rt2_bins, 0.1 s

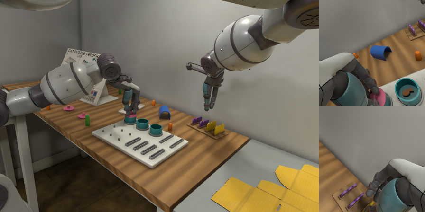R 722 -322 138, 1 0 -100, 100 6 1, 18, tips 21 39 153, 34 77 155, 9 78 154. L 563 -7 78, 2 -3 -100, -100 0 -2, 9, tips 21 -39 153, 33 -70 155, 8 -67 154. Base. Camera -222 -571 473, 83 44 -35, 49 -87 8

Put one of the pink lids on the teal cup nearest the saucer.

0 128 128 128 128 128 128 216 128 128 128 128 128 128 128 128 128 128 129 131 128 128 128 194 128 128 128 128 126 128 128 126 128 128 128 128
